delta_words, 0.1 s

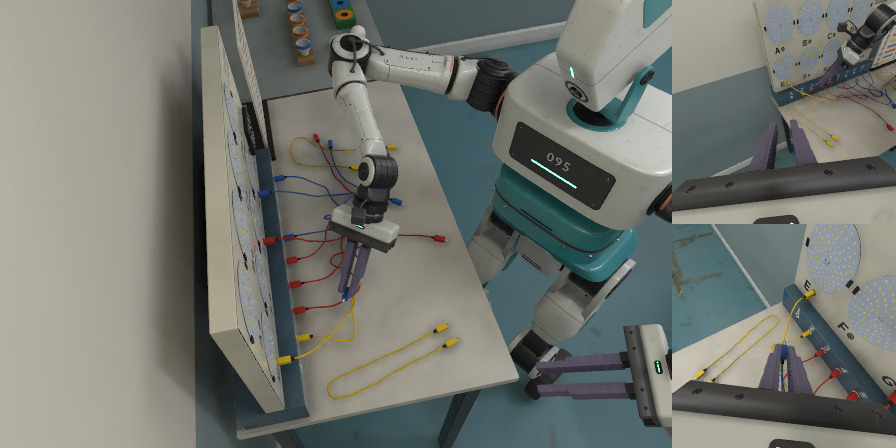R -46 913 494, -28 82 -50, -87 0 49, 12. L 265 780 251, -85 50 14, 16 0 99, 24. Base. Camera 1087, -6 81 59, 100 8 0

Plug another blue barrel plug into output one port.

R left 12 down 13 near 55 tipnear 1 cw 15 tipleft 1 close 12 L right 0 tipaway 0 B500500500
